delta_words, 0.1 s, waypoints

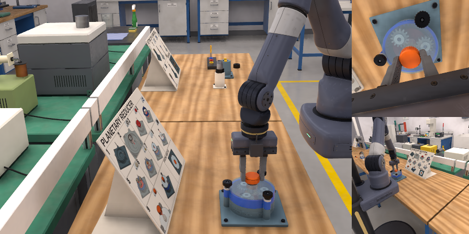R 187 551 982, 0 100 0, 100 0 1, 38. Base. Camera 655, -1 36 93, 100 3 0

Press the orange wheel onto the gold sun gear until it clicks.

R left 1 down 1 tipaway 0 open 12 B500499500
